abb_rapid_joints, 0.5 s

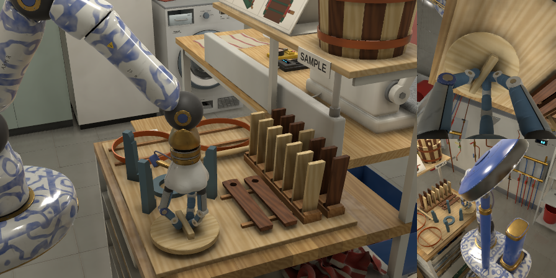R joints 36 27 10 113 -7 40 -21, 435 -192 941, 0 0 -100, 100 -1 0, 8, tips 0 -22 146, 6 4 146, -5 3 146. Torso joints 573. Base. Camera 171 -1031 1565, 31 84 -44, 93 -36 -2
MoveAbsJ [35.6,27.3,10.1,112.9,-7.0,40.4,-20.8], vmax, fine, tool0;
g_MoveTo 7.6;
Set_thumb [0.0,-21.9,146.1];
Set_index [6.1,3.5,145.6];
Set_middle [-5.4,3.4,146.0];
Set_torso [572.9];
Set_base [0.0,0.0,0.0];

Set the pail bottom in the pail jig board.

MoveAbsJ [34.0,22.0,10.9,110.8,-5.9,47.9,-19.3], vmax, fine, tool0;
g_MoveTo 12.6;
Set_thumb [0.0,-0.8,135.4];
Set_index [-18.5,-10.4,126.2];
Set_middle [18.1,-10.9,125.8];
Set_base [0.0,0.1,0.0];
